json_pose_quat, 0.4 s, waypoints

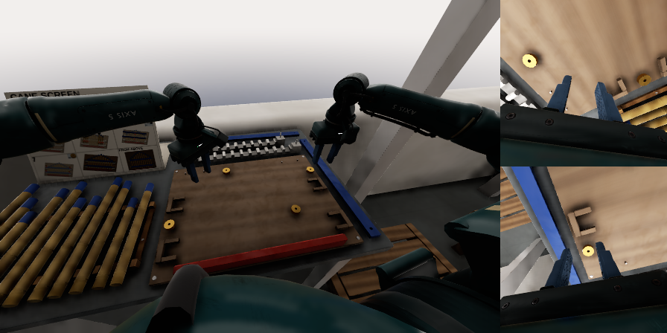R 423 -368 96, 1 2 -100, 19 98 2, 38. L 484 2 89, -1 0 -100, -61 79 1, 38. Base. Head -18 42. Camera 109 -26 429, 71 -23 -67, -31 -95 0
{"right": {"position": [0.423, -0.368, 0.096], "rotation": [0.003, 0.098, 0.995, 0.009], "gripper": 0.038}, "left": {"position": [0.484, 0.002, 0.089], "rotation": [0.006, 0.322, -0.947, -0.005], "gripper": 0.038}, "base": [0.000, 0.000, 0.000], "head": [-0.314, 0.732]}

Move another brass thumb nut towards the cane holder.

{"right": {"position": [0.424, -0.368, 0.096], "rotation": [0.002, 0.098, 0.995, 0.009]}, "left": {"position": [0.554, -0.080, 0.087], "rotation": [0.003, 0.322, -0.947, -0.002]}}
